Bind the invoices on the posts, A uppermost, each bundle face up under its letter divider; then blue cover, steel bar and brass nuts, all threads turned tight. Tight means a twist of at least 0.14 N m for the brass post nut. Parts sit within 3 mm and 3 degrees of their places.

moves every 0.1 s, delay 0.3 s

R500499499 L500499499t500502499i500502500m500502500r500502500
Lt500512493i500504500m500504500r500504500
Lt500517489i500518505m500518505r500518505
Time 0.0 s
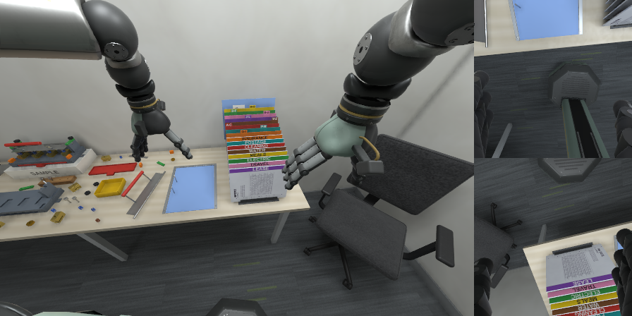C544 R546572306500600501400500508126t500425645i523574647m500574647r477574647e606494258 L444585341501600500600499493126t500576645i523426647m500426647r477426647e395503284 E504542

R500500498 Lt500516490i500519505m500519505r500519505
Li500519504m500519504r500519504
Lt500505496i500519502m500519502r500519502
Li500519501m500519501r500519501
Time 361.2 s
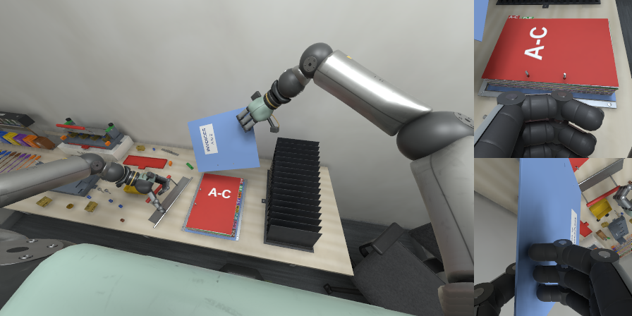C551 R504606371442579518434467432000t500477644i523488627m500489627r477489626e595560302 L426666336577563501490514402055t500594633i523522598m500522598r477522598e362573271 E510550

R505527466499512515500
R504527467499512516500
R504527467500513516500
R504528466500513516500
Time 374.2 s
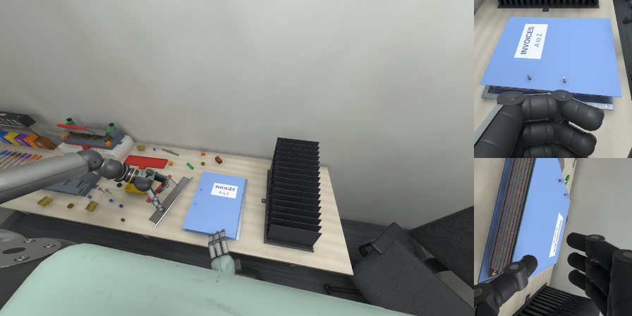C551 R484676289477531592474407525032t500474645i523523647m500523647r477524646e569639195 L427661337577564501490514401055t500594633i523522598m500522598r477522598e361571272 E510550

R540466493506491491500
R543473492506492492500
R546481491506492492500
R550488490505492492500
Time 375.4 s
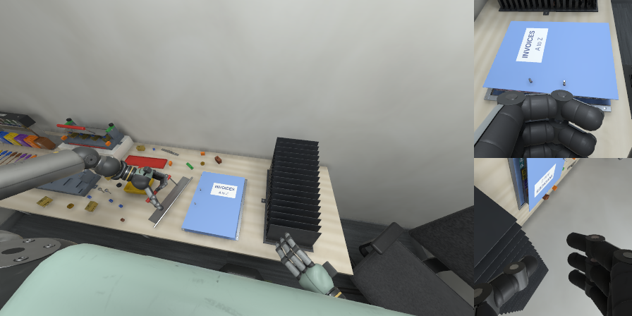C551 R543648278453525585437423488032t500474645i523523647m500524647r477524646e637588202 L426658337577564501490514401055t500594633i523522598m500522598r477522598e360569271 E510550

R546495491504494493500
R535496493503495495500
R522497495502497497500
R510498497
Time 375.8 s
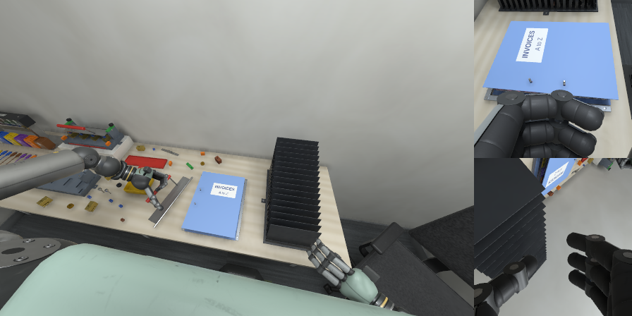C551 R566646274447526581431432476032t500474645i523523647m500524647r477524646e643563208 L426658337577564501490514401055t500594633i523522598m500522598r477522598e360569271 E510550

hold
R500500499
hold
hold
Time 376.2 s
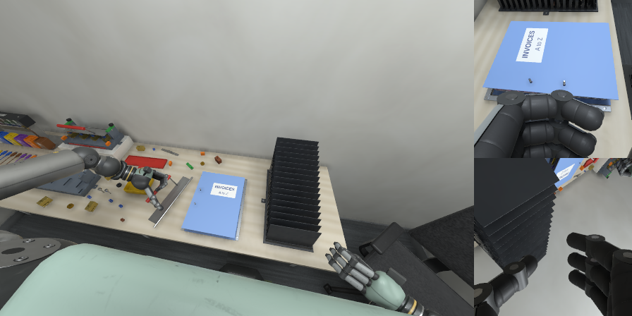C551 R577645272444526579429436471032t500474645i523523647m500524647r477524646e644555210 L426658337577564501490514401055t500594633i523522598m500522598r477522598e360569271 E510550

hold
R500500499
R499501499
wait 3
B499502498
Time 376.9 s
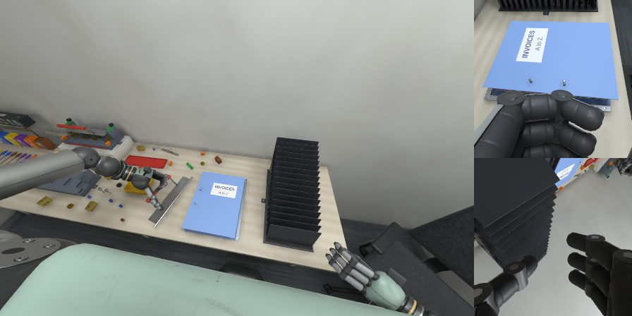C551 R577645272444526579429436471032t500474645i523523647m500524647r477524646e644555210 L426658337577564501490514401055t500594633i523522598m500522598r477522598e360569271 E510550

B498509493
B496519485
R497498499 B494529476
L495501499500500499500 B491539469
B490547463
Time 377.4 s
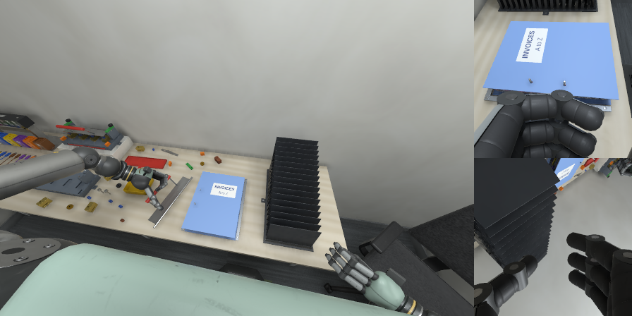C551 R576646272444526579429436471032t500474645i523523647m500524647r477524646e643555210 L425657337577564501490514401055t500594633i523522598m500522598r477522598e358569271 E510550

B489553457
B488558452
B488562450
B488564448
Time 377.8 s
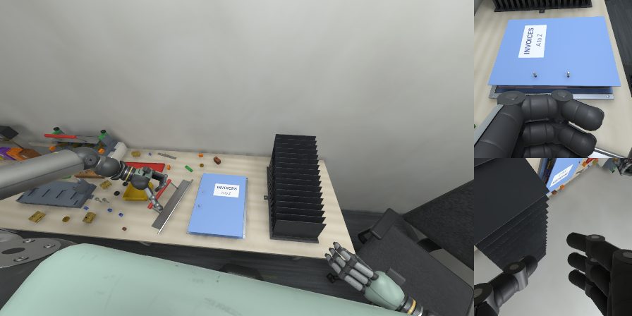C551 R576645272444526579429436471032t500474645i523523647m500524647r477524646e643555210 L425658337577564501490514401055t500594633i523522598m500522598r477522598e359569271 E510550

B488565447
B487565447
B487563449
B488559452
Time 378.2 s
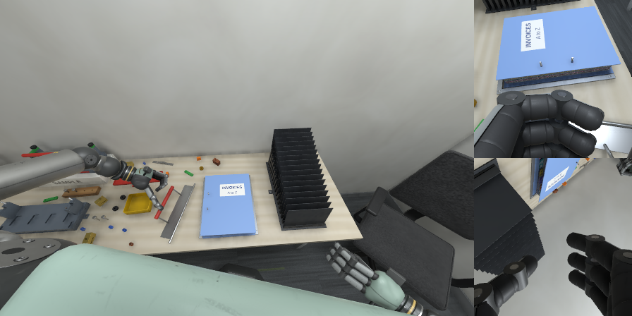C551 R576645272444526579429436471032t500474645i523523647m500524647r477524646e644555211 L426658337577564501490514401055t500594633i523522598m500522598r477522598e359569271 E510550

B490553456
B491545463
B492538469
B493530476
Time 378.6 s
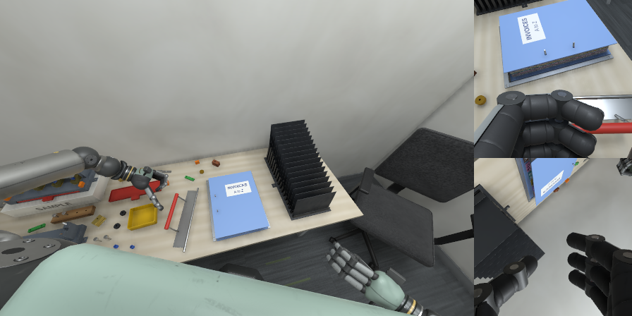C551 R577645272444526579429436471032t500474645i523523647m500524647r477524646e645555211 L426658337577563501490514401055t500594633i523522598m500522598r477522598e360569272 E510550

B495520483
B498509492
hold
hold
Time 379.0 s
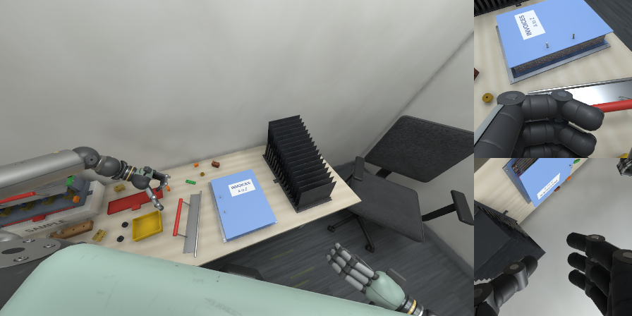C551 R577645272445526579429436471032t500474645i523523647m500524647r477524646e645555210 L426658337577563501490514401055t500594633i523522598m500522598r477522598e361569271 E510550

hold
hold
hold
hold
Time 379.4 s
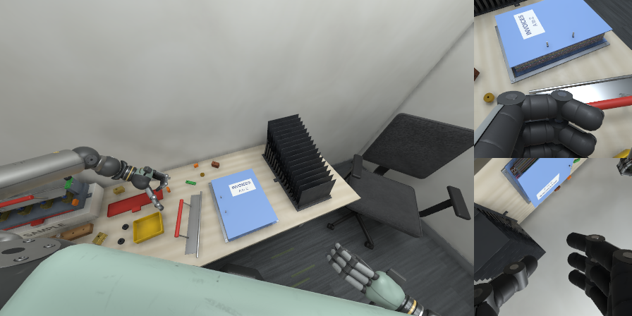C551 R577645272444526579429436471032t500474645i523523647m500524647r477524646e644555210 L426658337577564501490514401055t500594633i523522598m500522598r477522598e360569271 E510550

hold
hold
L500499500500501500500t500496503i500499504m500499504r500499504
L498500501501505502500t500477512i500467545m500467545r500467545
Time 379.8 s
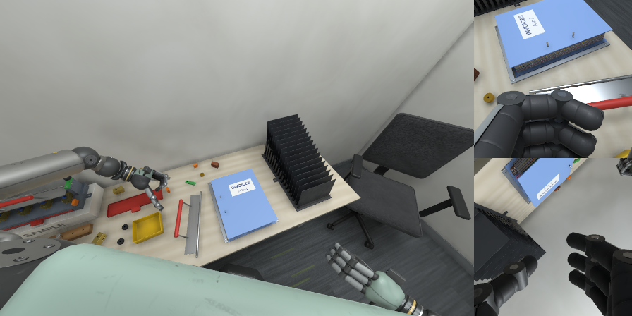C551 R577645272444526579429436471032t500474645i523523647m500524647r477524646e644555210 L426658337577563501490514401055t500594633i523522598m500522598r477522598e360569271 E510550

L495500504502511503500t500474511i500457548m500457548r500457548
L490501509504519505500t500475508
L488501512505526507500t500483503
L490500510504526507500t500489501i500492503
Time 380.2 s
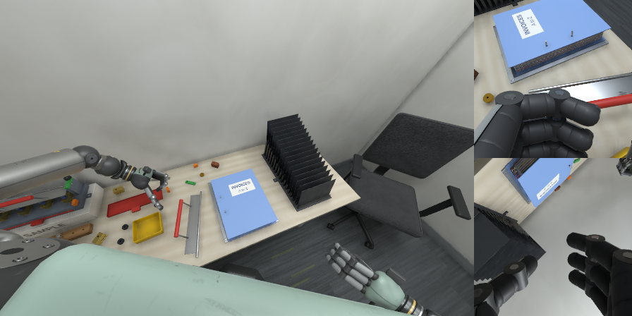C551 R577645272444526579429436471032t500474645i523523647m500524647r477524646e644555210 L425658337577564499487514402052t500589637i523519611m500519611r477519611e360570272 E510550

L492498507503522506500t500491500e524502539
L493499505503518505500t500490499e520490534
L492499505503517505500t500490500e520483532
L491499507504518506500t500489500e521478534
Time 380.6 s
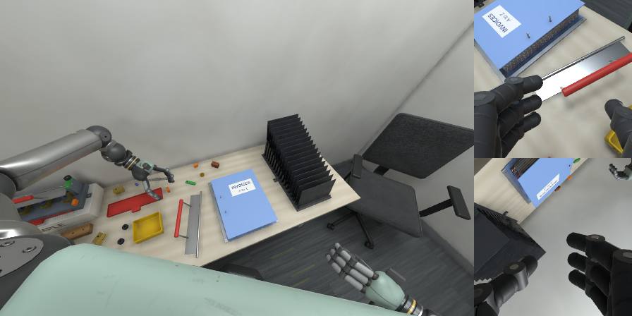C551 R577645272444526579429436471032t500474645i523523647m500524647r477524646e644555210 L420659341567571480455518413068t500565645i523480646m500480646r477480646e369578287 E510550

L490500509504521507500t500488500e528477535
L489500510504524507500t500488500e533478537
L488500510505527508500t500488500e534481534
L485500511506531509500t500488500e538477530
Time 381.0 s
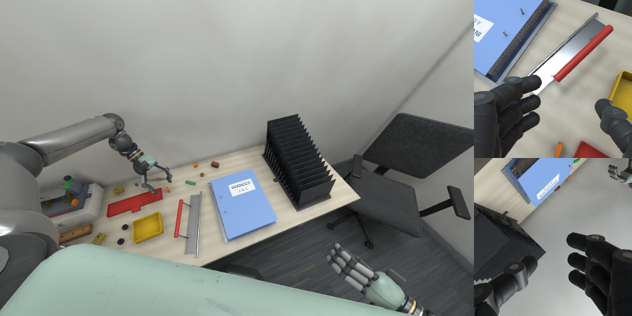C551 R576645272444526579429436471032t500474645i523523647m500524647r477524646e644555210 L417659344555577467432518429057t500554645i523479647m500479646r477479646e378571301 E510550

L483500512508535508500t500488500e535476525
L482501513509536506500t500488500e526482518
L482502511510536502500t500488500e512488507
L482502511510536499500t500494500e501492500
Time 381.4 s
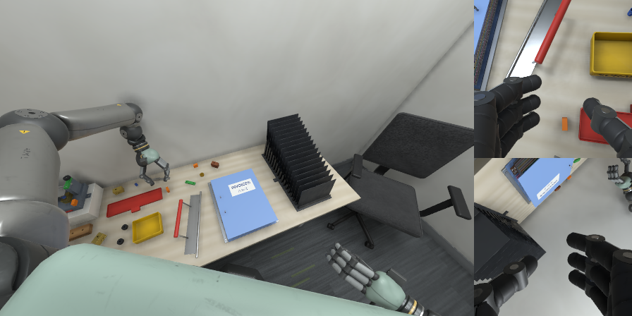C551 R576645272444526579429436471032t500474645i523523647m500524647r477524646e644555210 L411660348530585456408514464044t500541645i523479647m500479646r477479646e392561315 E510550

L482502511511536497500t500494498i500504499m500504499r500504499e493491494
L482503510511536496500t500499500i500501500m500500501r500500501e486493490
L482501512511536495500t500496500i500499500m500499500r500499500e480495487
L482502511511536495500t500495499i500501499m500501499r500501499e478501484
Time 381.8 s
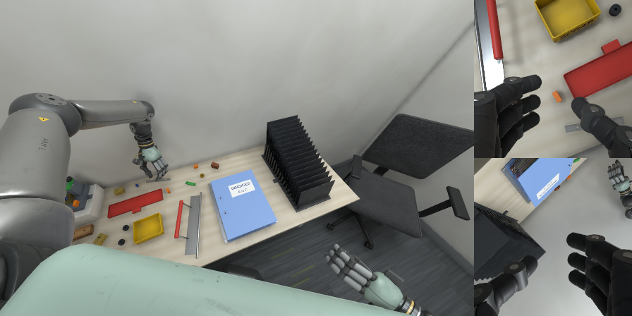C551 R576647272444526579429436471032t500474645i523523647m500524647r477524646e643557209 L403662355503592462403511520032t500528645i523479647m500479646r477479646e398556319 E510550

L483503511511535495500t500487496i500506498m500506498r500506498e477504482
L484504510510533496500t500499500i500499500m500499500r500499500e476507481
L486507508508528497500t500499500i500499500m500500501r500500501e482511484
Re501500500 L488512507505520497500t500504502i500496501m500496501r500496501e489513490
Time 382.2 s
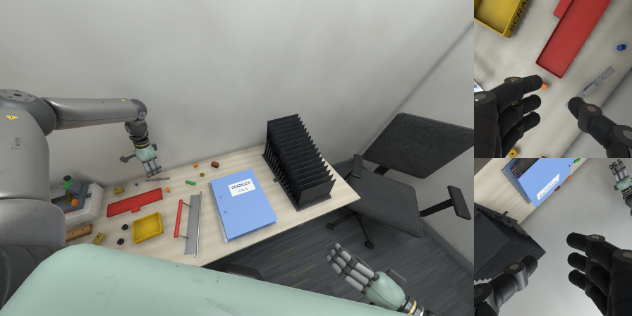C551 R576645272444526579429436471032t500474645i523523647m500524647r477524646e644555210 L395662361493598480429509570027t500525645i523480646m500480646r477480646e389553313 E510550

L491516505503513497500e495515496
L494519504502510497500e499515500
L494520503501508498500
L494520503501507498500
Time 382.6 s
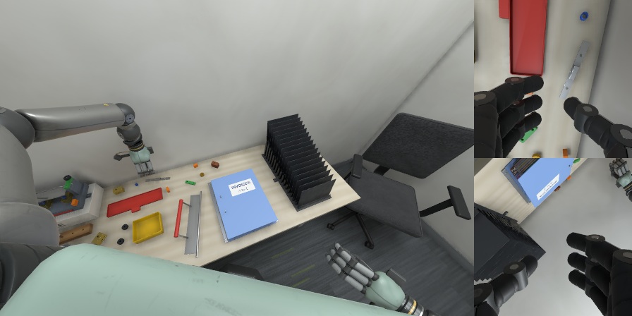C551 R577645272444526579429436471032t500474645i523523647m500524647r477524646e644555210 L389665366493600495464502593023t500521644i523481646m500481646r477481646e381557307 E510550

L494519503502507498500
L495519503502507498500
L495519503501507498500
L495519503501506498500
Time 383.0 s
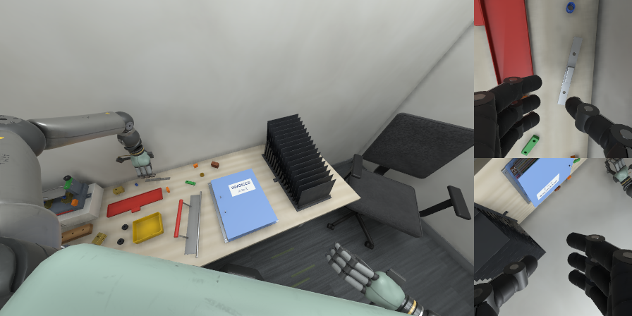C551 R576645272444526579429436471032t500474645i523523647m500524647r477524646e644555210 L386675368496600497477502597026t500523645i523479646m500479646r477479646e382563307 E510550

L495516502501505498500
L496511501501504499500
L497505500
L500501500500501500500
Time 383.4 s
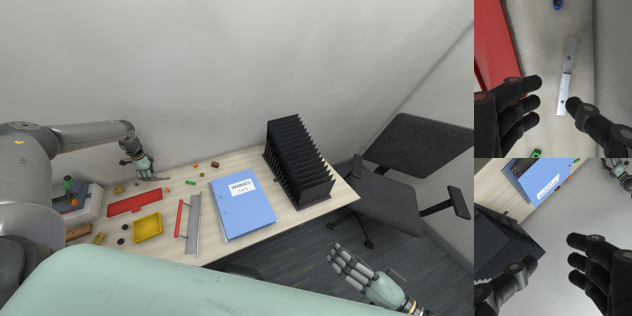C551 R576645272444526579429436471032t500474645i523523647m500524647r477524646e644555210 L383683370499600499487500599026t500523645i523479646m500479646r477479646e384568309 E510550

hold
L500499499
hold
hold
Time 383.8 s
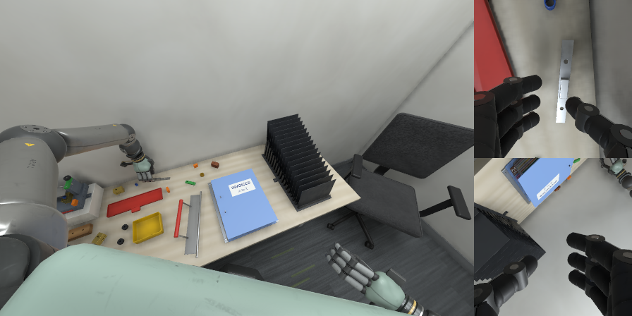C551 R577645272444526579429436471032t500474645i523523647m500524647r477524646e644555210 L383687370500600500491500600026t500523645i523479646m500479646r477479646e386570310 E510550

Lt500508500
Lt500523500
hold
hold
Lt500510499
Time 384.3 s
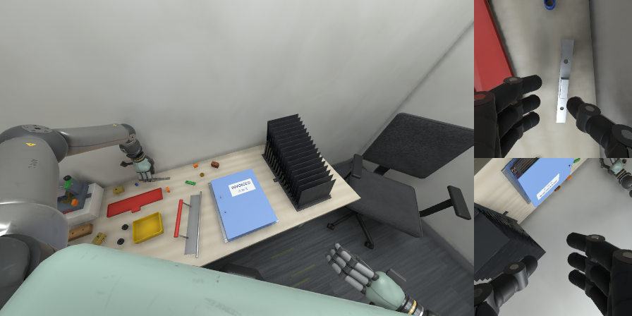C551 R576645272444526579429436471032t500474645i523523647m500524647r477524646e644555210 L382687370500600500491500600030t500526645i523479646m500479646r477479646e386570310 E510550

Lt500512499
Lt500513498
Lt500513498
hold
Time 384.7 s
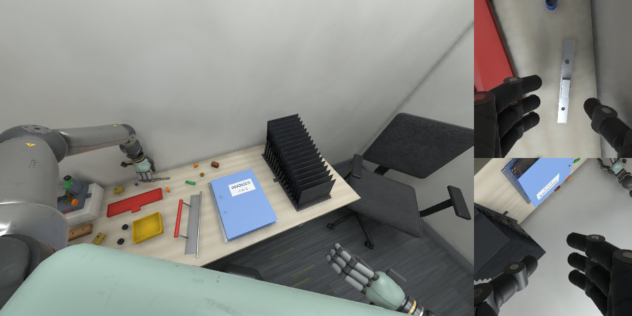C551 R576645272444526579429436471032t500474645i523523647m500524647r477524646e644555210 L382687370499600500491500600047t500544645i523479646m500479646r477479646e386570310 E510550

Lt500505499
Lt500498500
Lt500492501
L500498503t500488501
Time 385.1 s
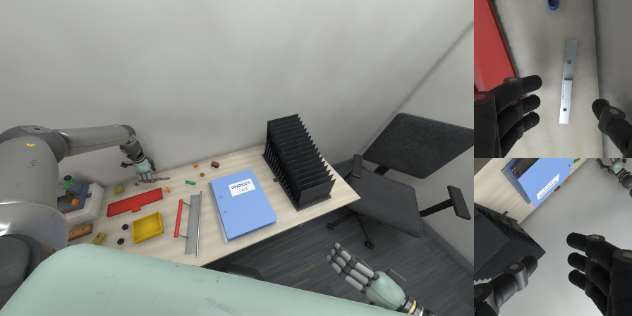C551 R576645272444526579429436471032t500474645i523523647m500524647r477524646e644555210 L383687370499600500491500600056t500552644i523479646m500479646r477479646e386570310 E510550

L501503501t500487500
L502510498500499499500t500490500
L504517495499498499500t500498499
L505520494500498500500t500505500
L504517495t500508500
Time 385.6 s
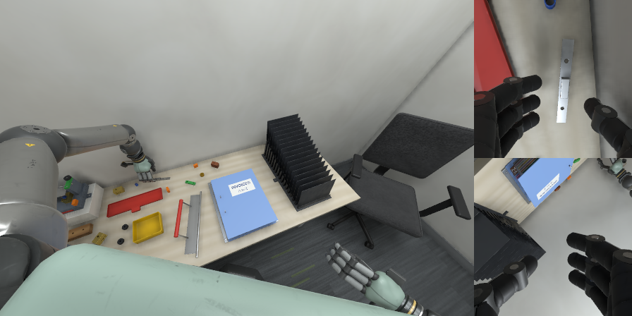C551 R576645272444526579429436471032t500474645i523523647m500524647r477524646e644555210 L383688370499600501491499600045t500541645i523479646m500479646r477479646e386570310 E510550

L502512496500499500500t500507500
L501509499
L500507499
L499505499
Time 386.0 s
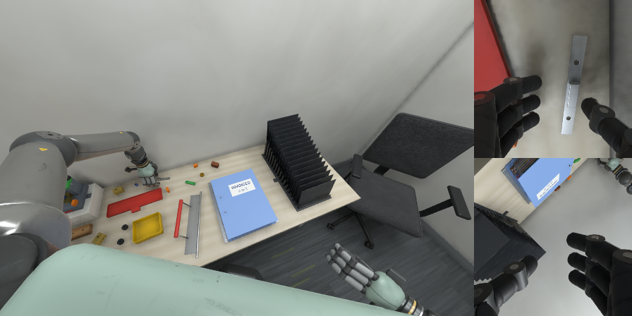C551 R576645272444526579429436471032t500474645i523523647m500524647r477524646e644555210 L384696368500600500489500599045t500541645i523479646m500479646r477479646e388575310 E510550

L500503499
hold
hold
hold
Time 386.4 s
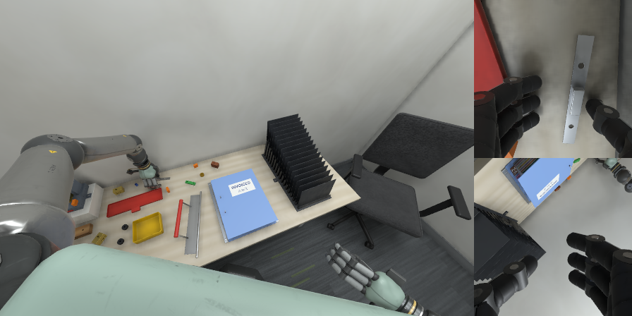C551 R576645272444526579429436471032t500474645i523523647m500524647r477524646e644555210 L384699368500600500488500599049t500545645i523479646m500479646r477479646e390578311 E510550

L500500499
hold
L500500499
hold
L500500499
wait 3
L500499499
L500498499
hold
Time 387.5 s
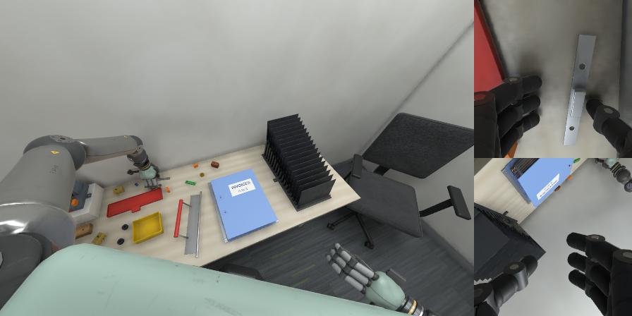C551 R576645272444526579429436471032t500474645i523523647m500524647r477524646e644555210 L384700368500600500488500599049t500545645i523479646m500479646r477479646e390579311 E510550

hold
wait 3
L499499500
hold
hold
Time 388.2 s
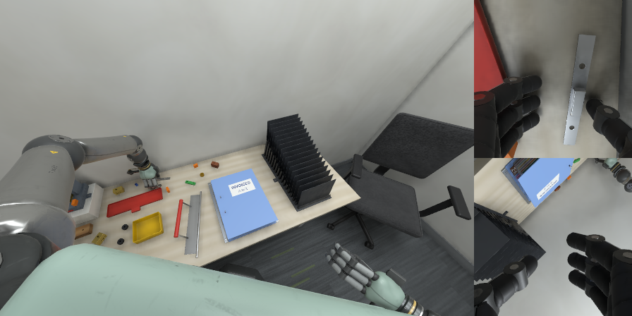C551 R576645272444526579429436471032t500474645i523523647m500524647r477524646e644555210 L385700368500600500488500599049t500545645i523479646m500479646r477479646e390578311 E510550

hold
Lt500481500
Lt500478500
Lt500478500
Lt500479498
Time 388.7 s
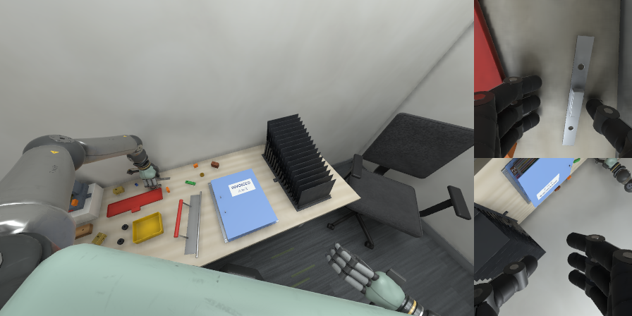C551 R576645272444526579429436471032t500474645i523523647m500524647r477524646e644555210 L384700368500600500488500599048t500545645i523479646m500479646r477479646e390578311 E510550

Lt500486498
Lt500493499
Lt500500501
Lt500503500
